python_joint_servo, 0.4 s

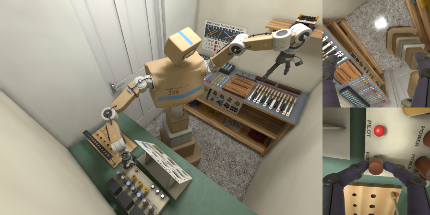R joints 65 64 -86 75 -68 -6 156, 350 -511 95, 0 0 -100, 55 -84 0, 22, tips 0 -20 145, 0 19 146. L joints 148 2 147 45 -45 113 -163, 388 437 647, 0 0 -100, 0 -100 0, 126, tips 0 75 146, 0 -74 147. Torso joints 627. Base. Camera 880 -358 1227, -65 16 -74, 31 95 -7
right.servo_j([1.130, 1.111, -1.500, 1.310, -1.195, -0.104, 2.731])
right.gripper.move(0.022)
right.move_thumb(0.000, -0.020, 0.145)
right.move_index(0.000, 0.019, 0.146)
left.servo_j([2.591, 0.028, 2.558, 0.790, -0.783, 1.966, -2.836])
left.gripper.move(0.126)
left.move_thumb(0.000, 0.075, 0.146)
left.move_index(0.000, -0.074, 0.147)
torso.move(0.627)
base.move(0.000, 0.000, 0.000)

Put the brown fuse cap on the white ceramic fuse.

right.servo_j([1.129, 1.107, -1.503, 1.299, -1.194, -0.101, 2.708])
right.gripper.move(0.026)
right.move_thumb(0.000, -0.022, 0.145)
right.move_index(0.000, 0.021, 0.146)
